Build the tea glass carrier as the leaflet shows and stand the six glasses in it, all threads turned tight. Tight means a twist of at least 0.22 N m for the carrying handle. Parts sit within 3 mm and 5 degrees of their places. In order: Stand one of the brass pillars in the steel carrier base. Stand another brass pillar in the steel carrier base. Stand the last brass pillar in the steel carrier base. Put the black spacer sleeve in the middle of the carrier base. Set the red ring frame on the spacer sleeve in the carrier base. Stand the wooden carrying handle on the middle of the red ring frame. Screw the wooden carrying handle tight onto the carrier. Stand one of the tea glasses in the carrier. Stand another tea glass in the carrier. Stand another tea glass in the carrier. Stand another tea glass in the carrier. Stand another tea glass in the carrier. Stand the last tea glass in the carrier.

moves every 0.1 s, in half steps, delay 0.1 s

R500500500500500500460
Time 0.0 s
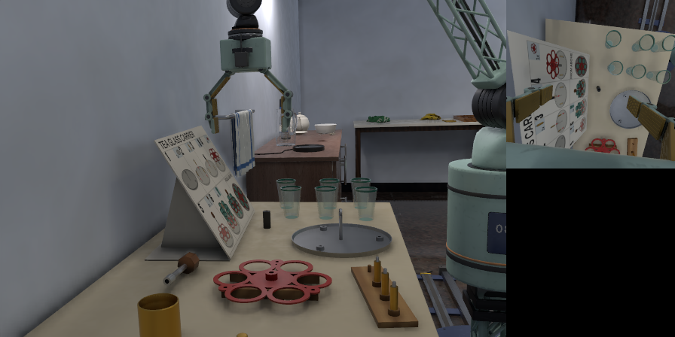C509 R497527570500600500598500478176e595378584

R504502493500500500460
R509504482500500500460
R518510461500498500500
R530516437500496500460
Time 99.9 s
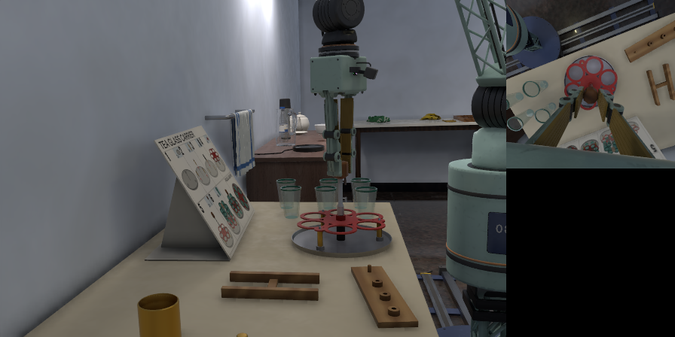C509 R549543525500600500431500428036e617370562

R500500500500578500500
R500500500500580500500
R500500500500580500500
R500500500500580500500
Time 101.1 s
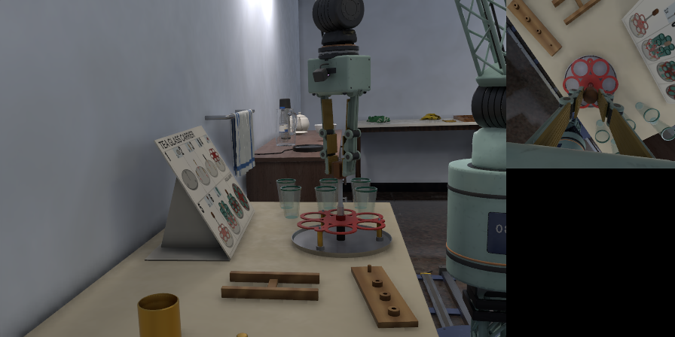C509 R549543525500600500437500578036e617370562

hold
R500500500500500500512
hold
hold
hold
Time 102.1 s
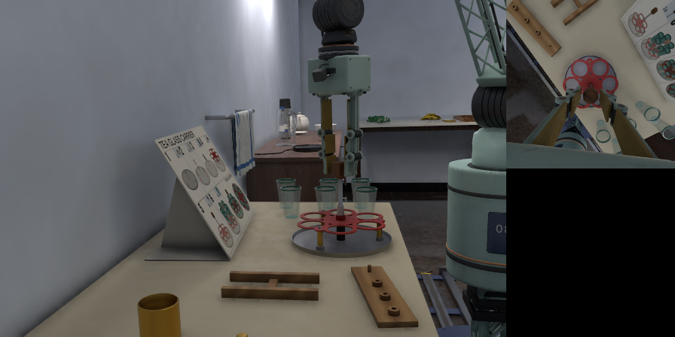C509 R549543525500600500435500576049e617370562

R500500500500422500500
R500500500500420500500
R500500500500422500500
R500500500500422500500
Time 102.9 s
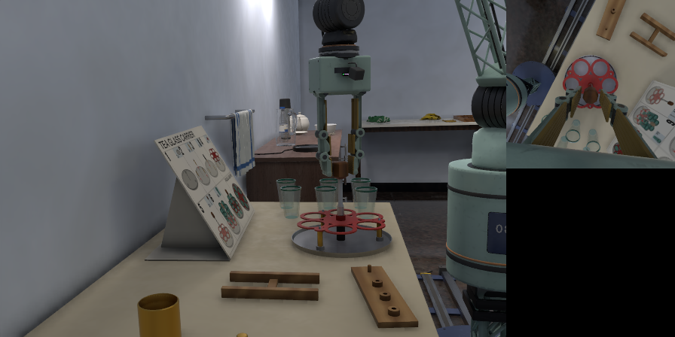C509 R549543525500600500404500472048e617370562

R500500500500422500500
R500500500500420500500
R500500500500420500500
R500500500500422500500
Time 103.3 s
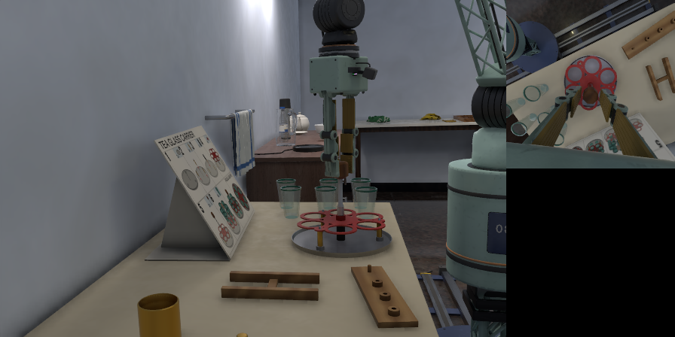C509 R549543525500600500437500422048e617370562

R500500500500422500500
R500500500500422500500
R500500500500420500500
R500500500500420500500
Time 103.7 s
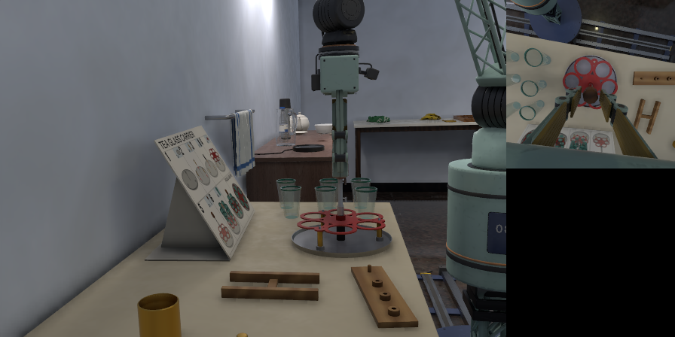C509 R549543525500600500492500400048e617370562

R500500500500422500500
R500500500502422500500
R500500500502422500500
R500500500500422500500
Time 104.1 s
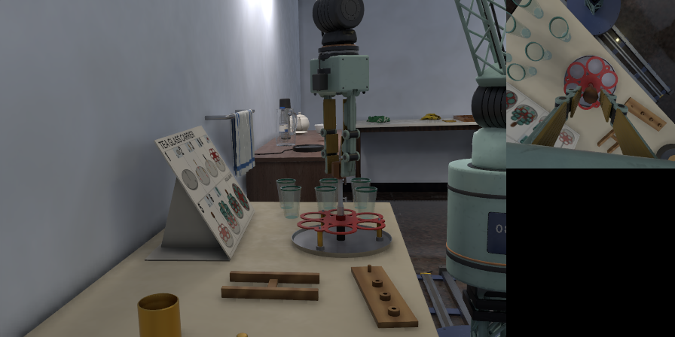C509 R548543525500600500550500413049e617370562

R500500500500420500500
R500500500500420500500
R500500500500422500500
R500500502500422500500
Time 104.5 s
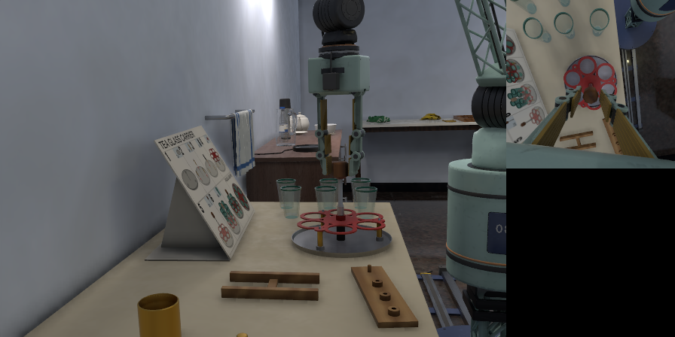C509 R549543525500600500591500457049e617370562

R500500500500422500500
R500500500500422500500
R500500500500420500500
R500500500500420500500
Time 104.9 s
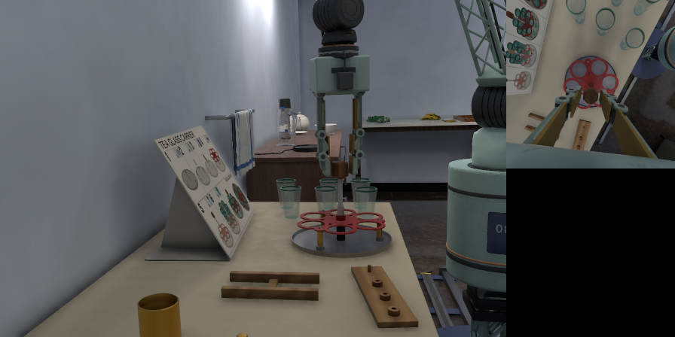C509 R548543525500600500599500516048e617370562

R500500500500422500500
R500500500500422500500
R500500500500420500500
R500500500500434500500
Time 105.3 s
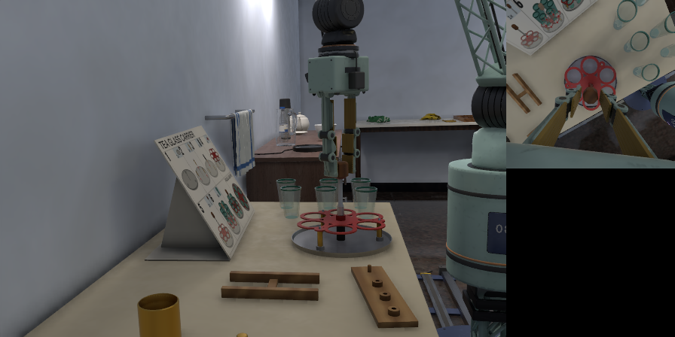C509 R549543525500600500572500569048e617370562

R500500500500466500500
R500500500500490500500
hold
hold
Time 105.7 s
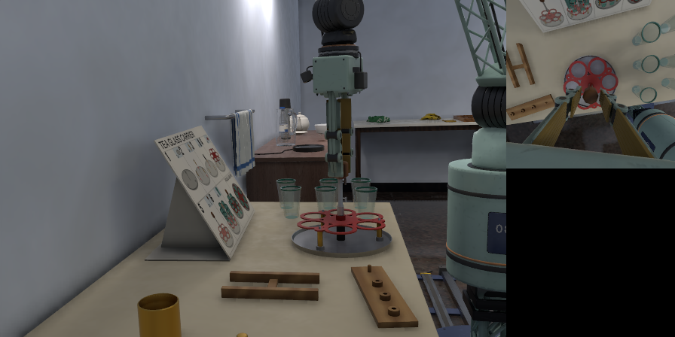C509 R549543525500600500547500588049e617370562

R500500500500502500483
hold
hold
hold
hold
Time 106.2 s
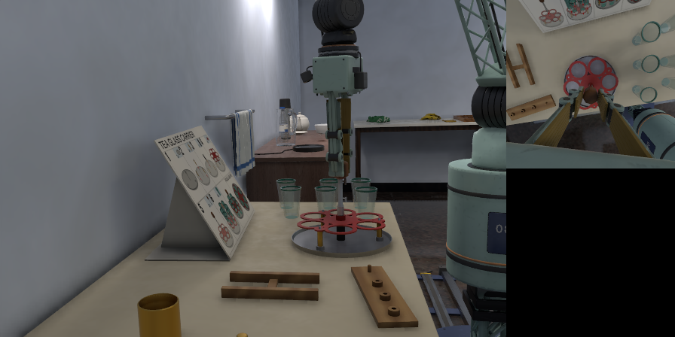C509 R548543525500600500548500588037e617370562

hold
R500500500500512500493
R500500500500544500504
R500500500500570500500
R500500500500580500500
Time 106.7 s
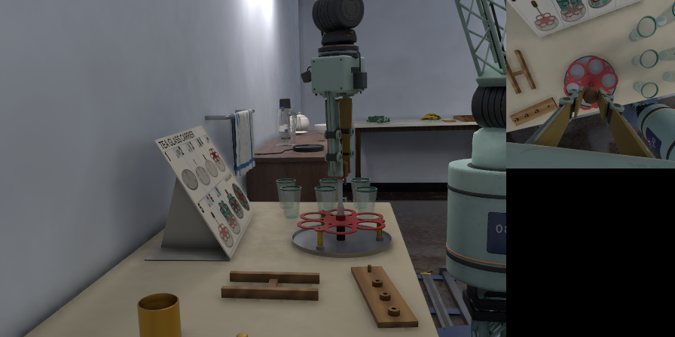C509 R548543525500600500560500580036e617370562

R500500500500580500500
R500500500500580500500
R500500500500582500500
R500500500500582500500
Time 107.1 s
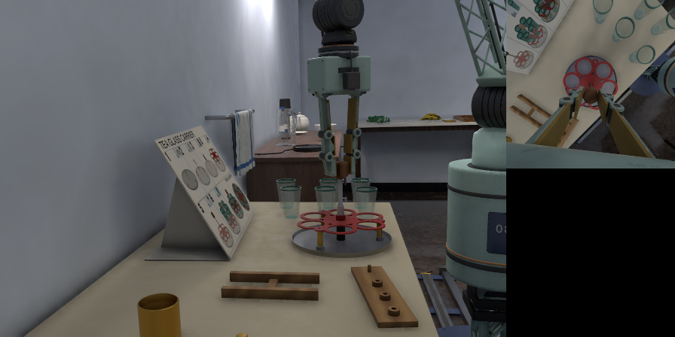C509 R549543525500600500595500531036e617370562

R500500500500580500500
R500500500500580500500
R500500500500580500500
R500500500500582500500
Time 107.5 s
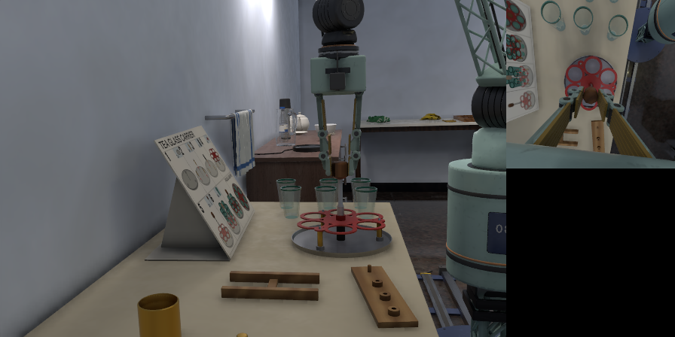C509 R549543525500600500595500470036e617370562

R500500500500582500500
R500500500500580500500
R500500500500580500500
R500500500500580500500
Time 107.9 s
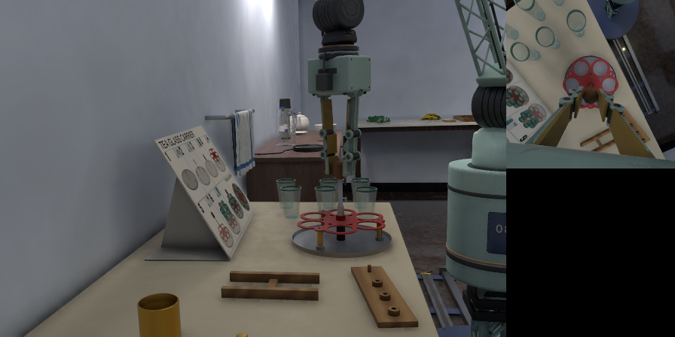C509 R549543525500600500560500420036e617370562

R500500500500580500500
R500500500500582500500
R500500500500582500500
R500500500500580500500
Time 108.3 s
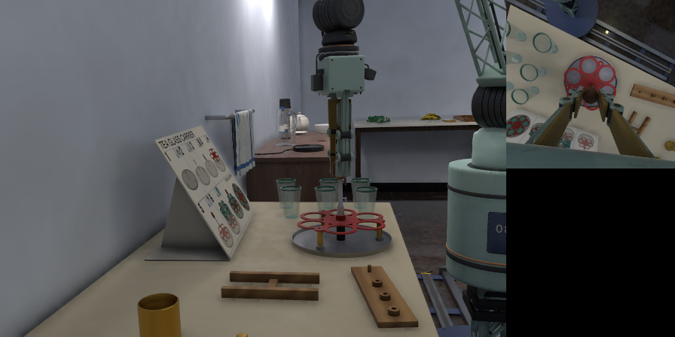C509 R549543525500600500503500400036e617370562

R500502500500580500500
R500502500500582500500
R500502500500580500500
R500502500500580500500
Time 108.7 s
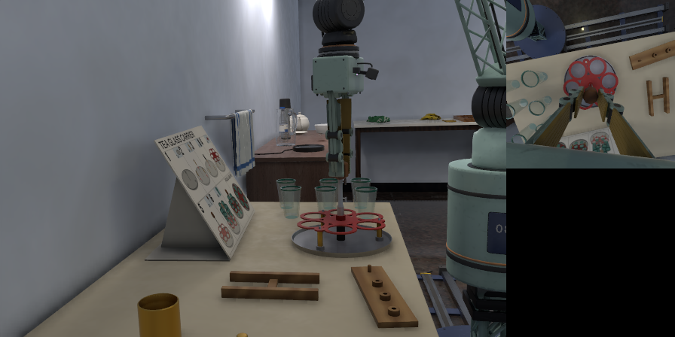C509 R549543525500600500445500417036e617370562

R500504500500580500500
R500504500500582500500
R500504500500578500500
R500506500500564500500
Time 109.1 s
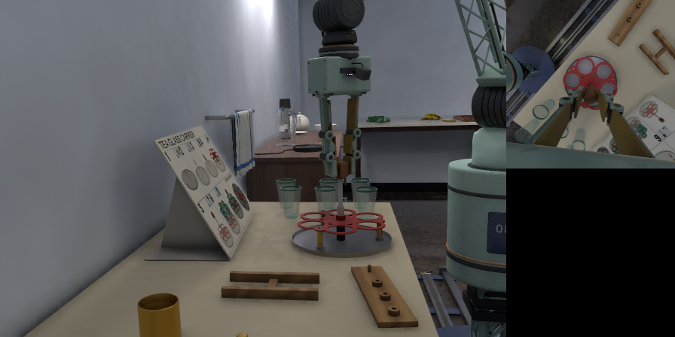C509 R549543525500600500407500464036e617370562

R500506500500556500500
R500506500500554500500
R500506500500552500500
R500506500500552500500
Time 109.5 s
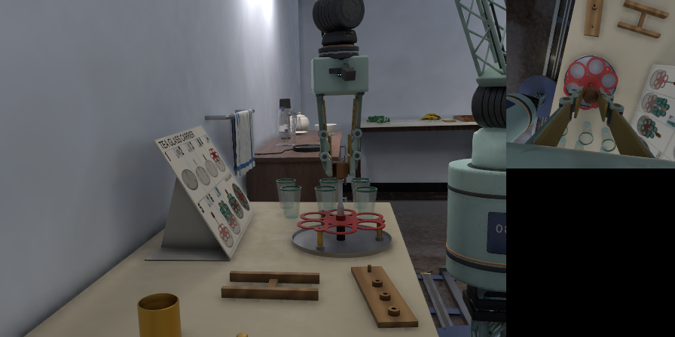C509 R549543525500600500400500509036e617370562

R500506500500546500500
R500504500500526500500
hold
hold
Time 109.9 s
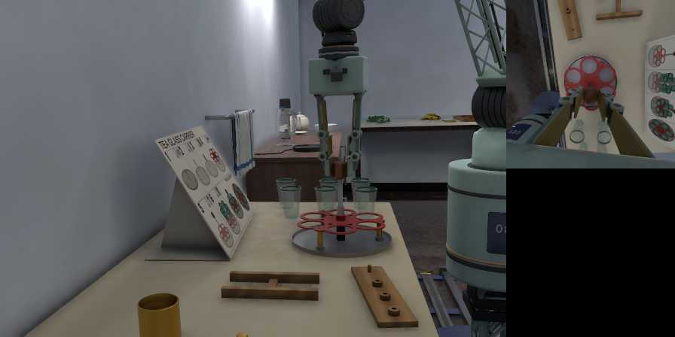C509 R549544525500600500407500538037e617370562

R500504500500516500500
R500504500500530500500
R500504500500522500500
hold
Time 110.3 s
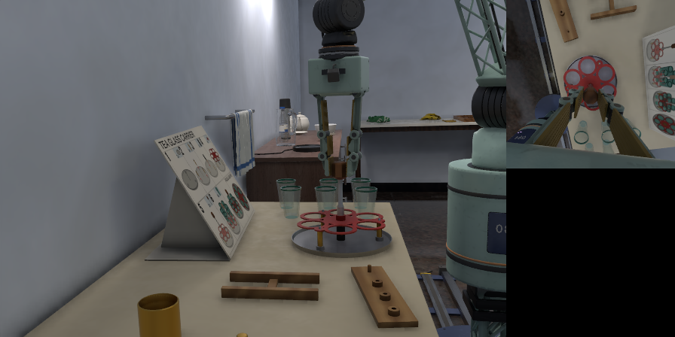C509 R548544525500600500412500548037e617370562

hold
R502502500
R502500500500500500521
hold
R500500500
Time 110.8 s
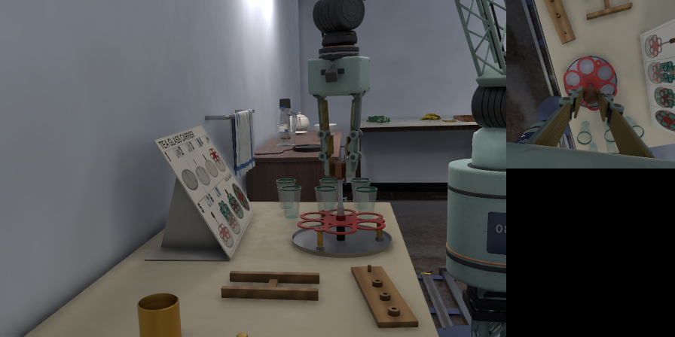C509 R549544525500600500413500550044e617370562

hold
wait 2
R500500500500500500474
hold
hold
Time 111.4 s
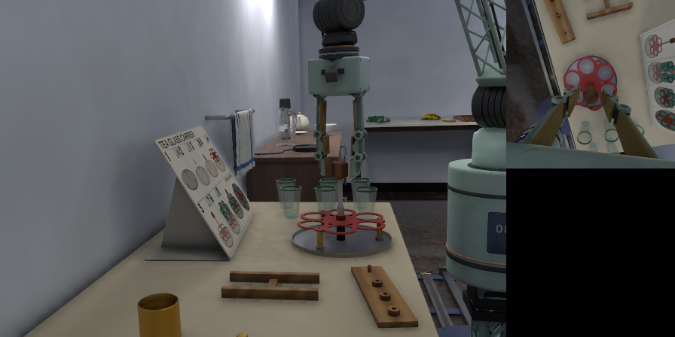C509 R549544525500600500414500550058e617370562

hold
hold
hold
R500500500500508500500
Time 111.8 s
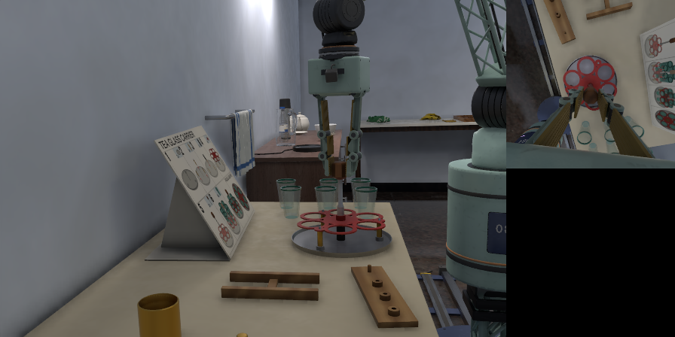C509 R549544525500600500414500550037e617370562

R500502500500522500493
R500502500500534500500
R500504500500538500500
R500504500500530500500
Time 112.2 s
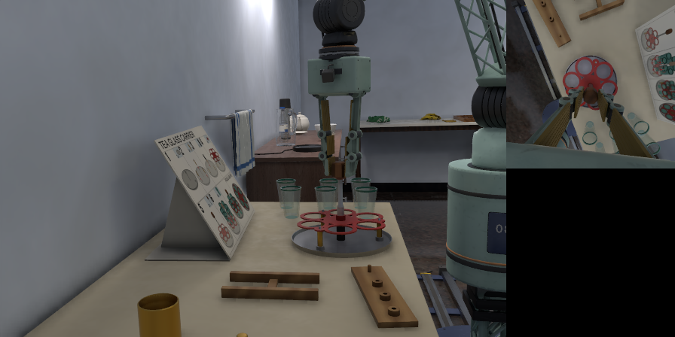C509 R549544525500600500421500562037e617370562

hold
R500504500500506500500
hold
hold
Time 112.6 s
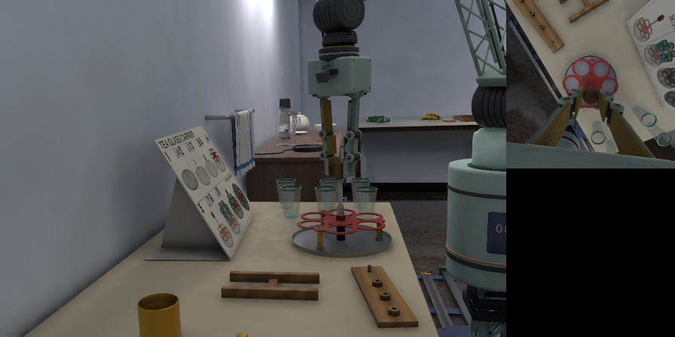C509 R548544525500600500430500571036e617370562

R500502500500500500500
R500500500500498500521
hold
hold
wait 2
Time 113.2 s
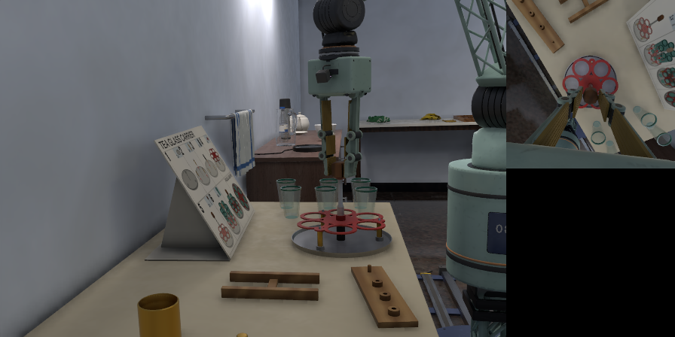C509 R549544525500600500430500571048e617370562

hold
hold
hold
R500486500
R502470500
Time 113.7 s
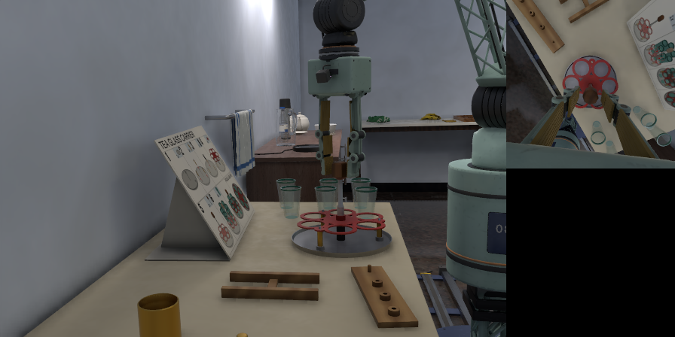C509 R548543525500600500429500571058e618370562

R503446503
R504434509500498500517
R519454533500494498500
R531490559500490498500
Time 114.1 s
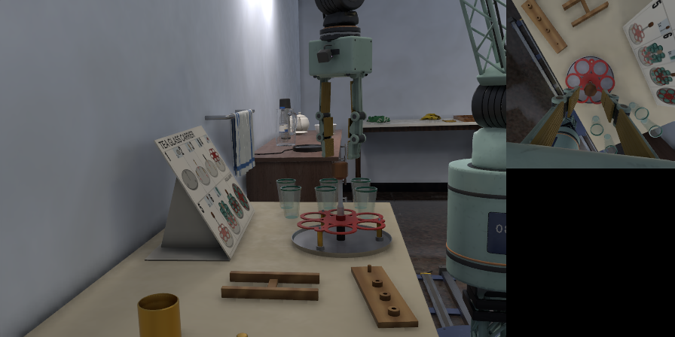C509 R549532526499600500428499570058e624367566

R541526576500486498500
R547544584500484500500
R547552586502482500500
R549550586502482499500
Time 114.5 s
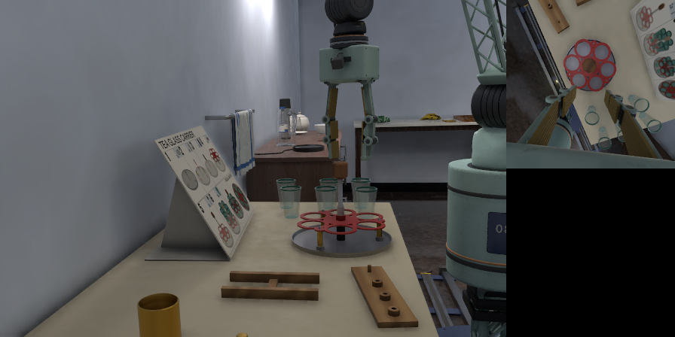C509 R560540545499600499420500560074e629363575

R547552586502482499500
R545552585504484499500
R543548576504486499500
R536544562504488499500
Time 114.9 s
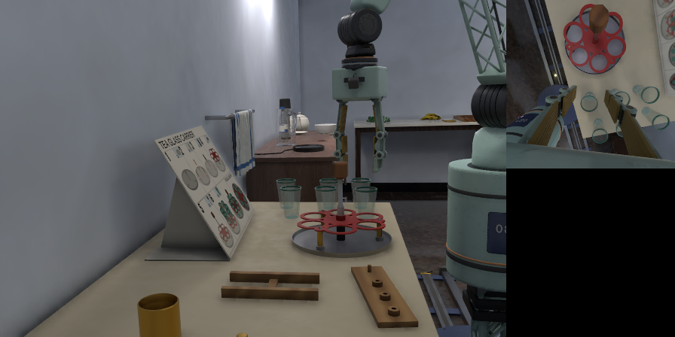C509 R570551563500600498413501550074e626364581

R523538541504492499500
R512530517504496499500
R503522505
R500514500
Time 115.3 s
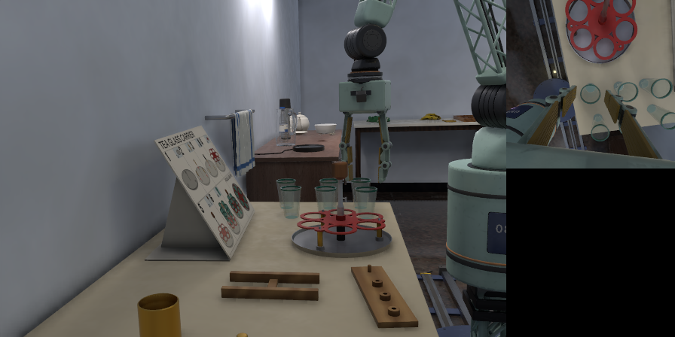C509 R573558569500600499411500546074e621366581

hold
hold
hold
hold
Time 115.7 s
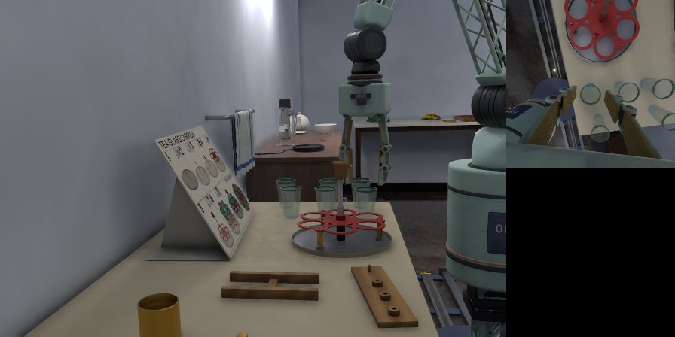C509 R573558569500600500411500546074e620366581

R500508500
R500516500
R498524500
R500526500
R498522500
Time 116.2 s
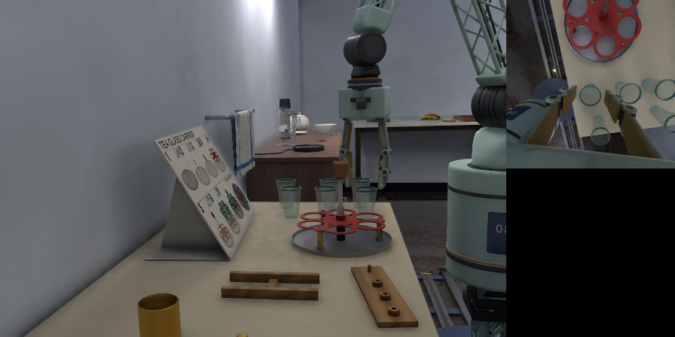C509 R573561569500600500411500546074e616368580

R500514500
R500506500
hold
hold
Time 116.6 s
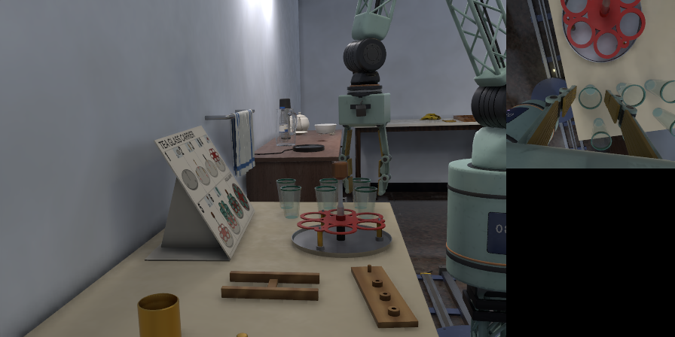C509 R573565568500600500411500546075e612369579

R500500500500500500480
hold
hold
hold
hold
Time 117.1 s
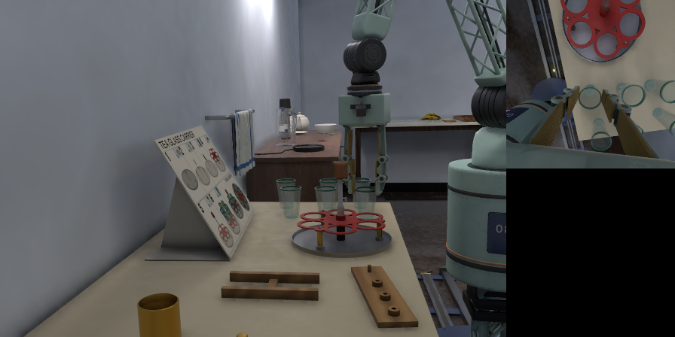C509 R573565568500600500411500546057e612369579

hold
R500500500500500500496
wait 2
R500488500
R499470498
R500448492
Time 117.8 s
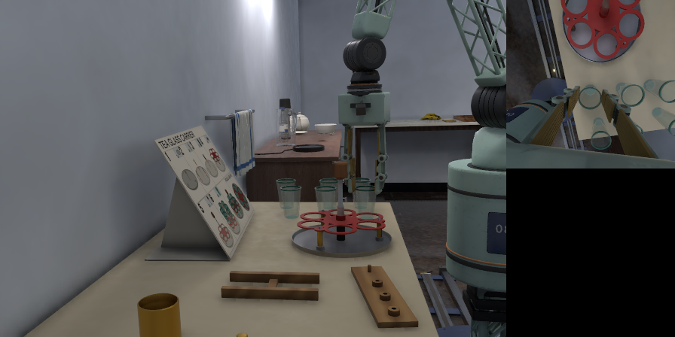C509 R573563568500600500411500546057e613369579

R499432479500498500500
R499428452500494500500
R496436425500490500500
R494452406499488498500
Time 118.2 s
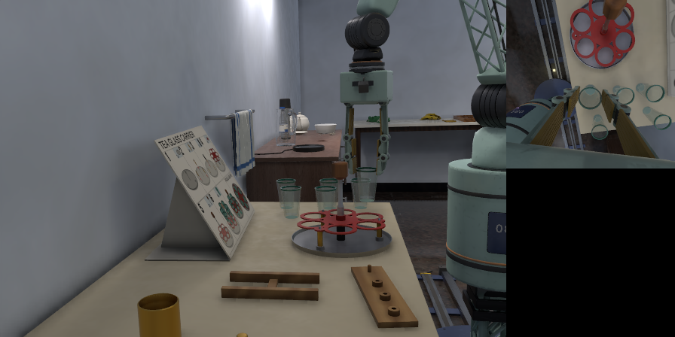C509 R572549561499600501410499544057e628363580

R495466396497488497500
R494474391496488499500
R496474390494488499500
R494472391494488499500
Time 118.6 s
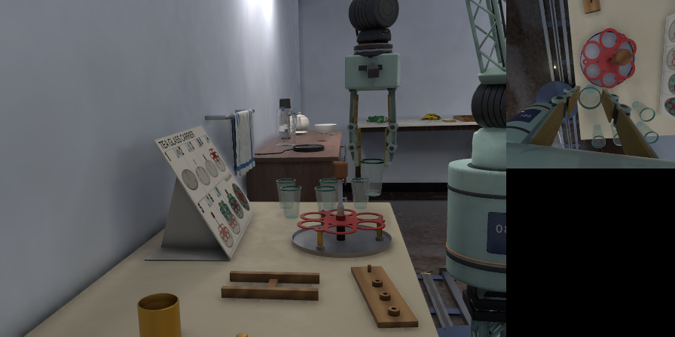C509 R571540536500600503406499535057e634362570

R487472394494488499500
R471474400494488499500
R450474410494488499500
R427476427496488499500
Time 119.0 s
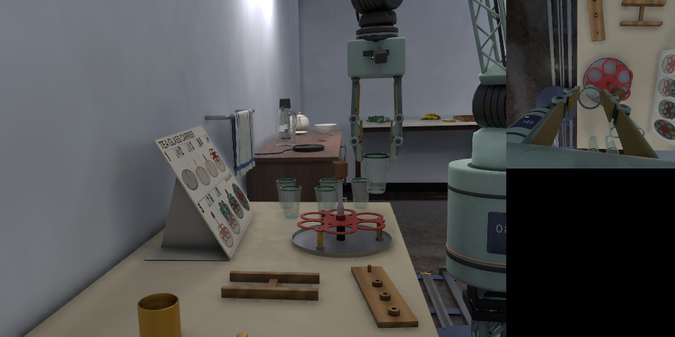C509 R567534517500600502404499528057e633364564

R413484444496490501500
R413506460496492501500
R424532473497492503500
R450560486
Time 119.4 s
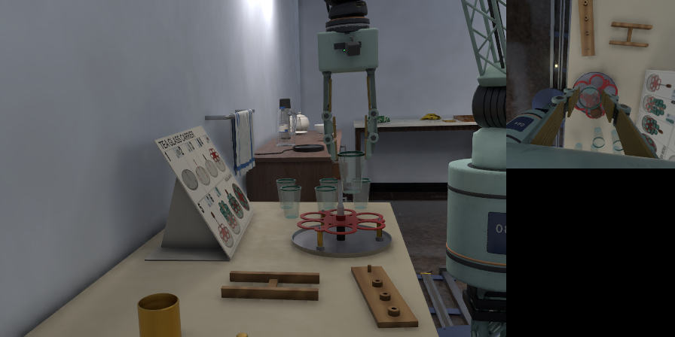C509 R549533506502600501402502521057e622369557

R479572495
R496562499
R502542500
R502524500
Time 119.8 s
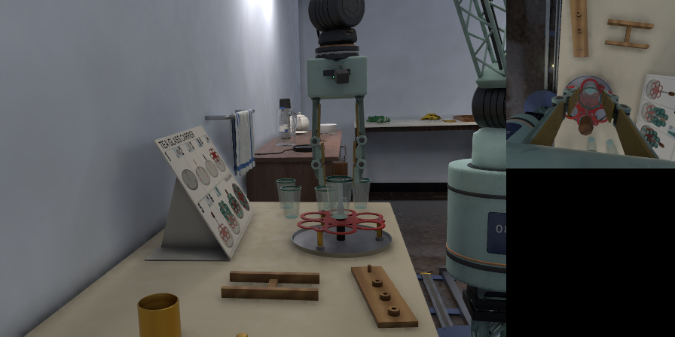C509 R545546505500600500402500519057e612376551

R500514500
R500506500
hold
hold
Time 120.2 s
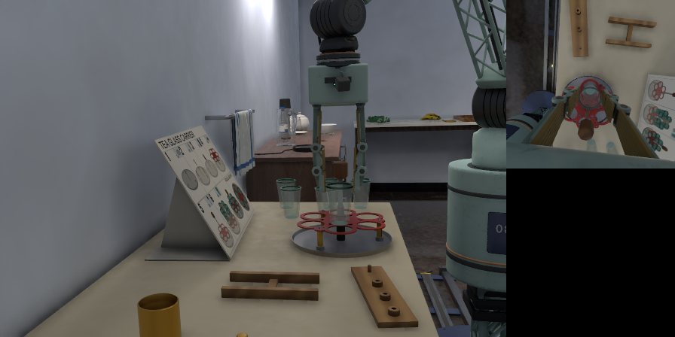C509 R545549505500600500402500519057e611377549

hold
R500512500
R500528500
R500544500
R502550500
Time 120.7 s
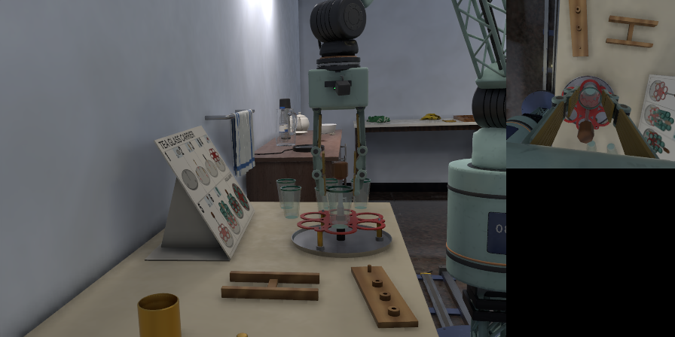C509 R545552505500600500402500519057e609378548

R500546500
R502534500
R502524500
R500518500
